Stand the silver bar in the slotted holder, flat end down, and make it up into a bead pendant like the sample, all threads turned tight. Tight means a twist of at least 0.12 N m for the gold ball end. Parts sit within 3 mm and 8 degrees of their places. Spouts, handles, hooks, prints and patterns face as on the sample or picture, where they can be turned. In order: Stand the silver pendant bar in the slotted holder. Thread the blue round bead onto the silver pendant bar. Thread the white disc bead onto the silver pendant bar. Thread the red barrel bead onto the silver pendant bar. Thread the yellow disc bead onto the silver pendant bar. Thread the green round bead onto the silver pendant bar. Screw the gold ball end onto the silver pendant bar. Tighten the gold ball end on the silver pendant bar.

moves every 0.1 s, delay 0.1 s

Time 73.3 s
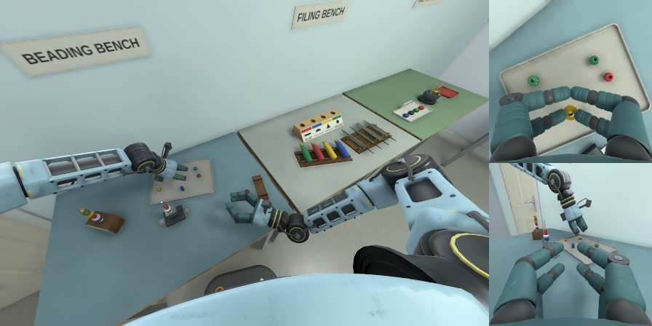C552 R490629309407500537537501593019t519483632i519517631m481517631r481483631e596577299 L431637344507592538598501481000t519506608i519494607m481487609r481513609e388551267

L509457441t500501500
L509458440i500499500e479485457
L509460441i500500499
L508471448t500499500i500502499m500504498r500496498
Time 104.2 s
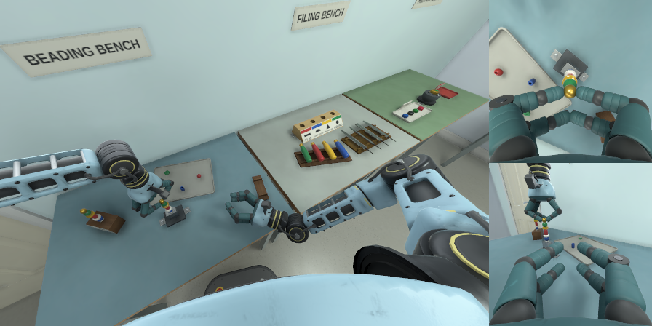C552 R490629309407500537537501593019t519483632i519517631m481517631r481483631e596577299 L431624308500600500453500412012t519513608i519485608m481493607r481506607e381543256

hold
hold
hold
hold
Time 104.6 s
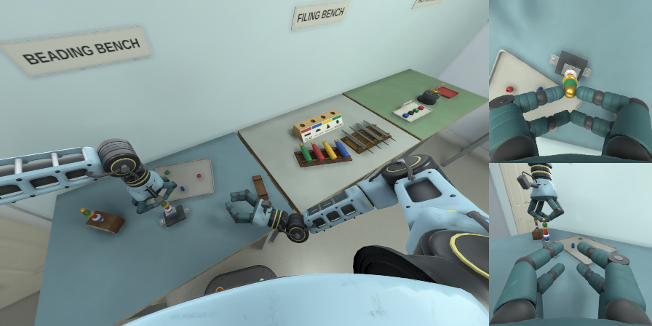C552 R490629309407500537537501593019t519483632i519517631m481517631r481483631e596577299 L431624309500600500435500424012t519513608i519485608m481493607r481506607e382542257

hold
L500499499t500498499i500503498m500502499r500498499
L500498499t500499500i500501500m500501500r500499500
Lt500501500i500499500m500499500r500501500
L500498499500498500500t500503500i500497500m500497500r500503500
L499499497500488500500t500505500i500495500m500495500r500505500
L498499495500475500500t500507500i500494500m500489501r500511501
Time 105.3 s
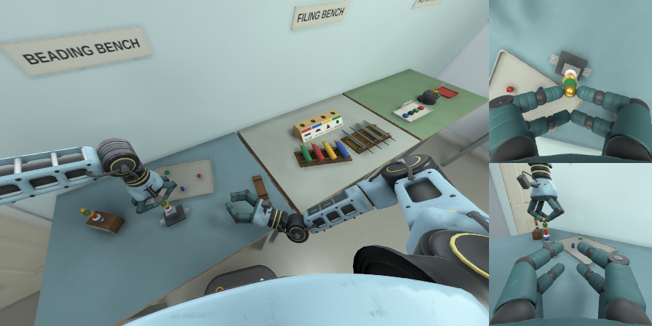C552 R490629309407500537537501593019t519483632i519517631m481517631r481483631e596577299 L431623309500600500435500424015t519515609i519484609m481492608r481507608e382542257

L497499492500457500500t500503500i500498500r500510501
L497499490500442500500r500508501
L498499488500431500500i500501500e496501492
L500500488500426500500m500498500e497500494
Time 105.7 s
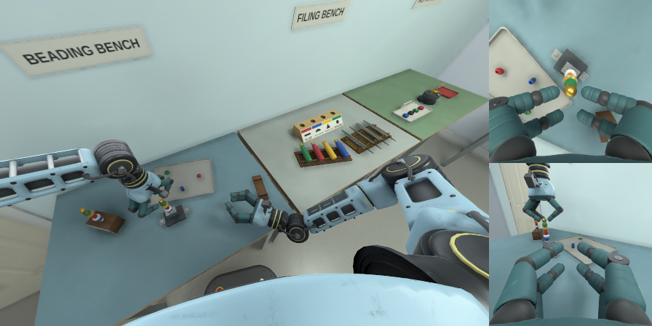C552 R490629309407500537537501593019t519483632i519517631m481517631r481483631e596577299 L430623307500600500468500405024t519520609i519480609m481482609r481517609e381543255

L502500488500424500500e498500496
L505500488500424500500e499501498
L507499489500424500500e499502498
L509499490500424500500e500502500
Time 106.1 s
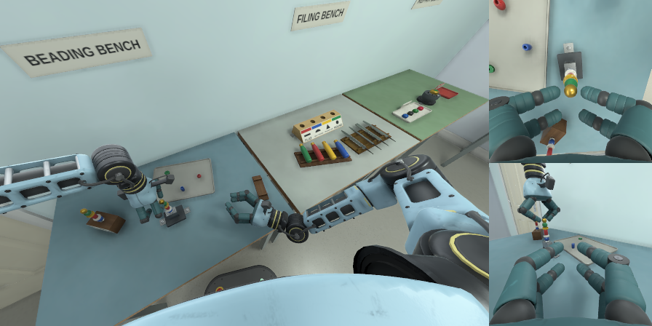C552 R490630309407500537537501593019t519483632i519517631m481517631r481483631e596578299 L430624304500600500547500412023t519520609i519480609m481481609r481519609e380544253

L511499493501423500500e501502503
L512499495501423500500e503501506
L512500497500423500500e504500508
L512500499500423500500
